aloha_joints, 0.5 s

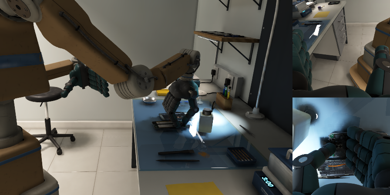R joints 39 23 64 24 -105 -139, 599 -342 34, -4 3 -100, -78 63 5, 24, tips 0 -26 180, 43 23 183, 14 23 183, -14 23 183, -43 23 183. L joints 21 11 78 88 -115 -7, 395 54 117, -46 -85 -26, -86 50 -13, 156, tips 0 97 180, 43 -93 184, 14 -93 184, -14 -93 184, -43 -93 184. Torso joints 548. Camera -254 -841 459, 73 60 -33, 64 -77 4
[0.369, 0.186, 1.357, 1.536, -2.011, -0.116, 1.00, 0.000, 0.097, 0.180, 0.043, -0.093, 0.184, 0.014, -0.093, 0.184, -0.014, -0.093, 0.184, -0.043, -0.093, 0.184, 0.678, 0.395, 1.126, 0.419, -1.830, -2.424, 0.15, 0.000, -0.026, 0.180, 0.043, 0.023, 0.183, 0.014, 0.023, 0.183, -0.014, 0.023, 0.183, -0.043, 0.023, 0.183, 0.548]

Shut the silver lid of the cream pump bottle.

[0.369, 0.186, 1.357, 1.536, -2.011, -0.116, 1.00, 0.000, 0.097, 0.180, 0.043, -0.093, 0.183, 0.014, -0.093, 0.183, -0.014, -0.093, 0.183, -0.043, -0.094, 0.184, 0.693, 0.414, 1.183, 0.443, -1.899, -2.402, 0.16, 0.000, -0.027, 0.180, 0.043, 0.023, 0.183, 0.014, 0.024, 0.183, -0.014, 0.024, 0.183, -0.043, 0.024, 0.183, 0.548]
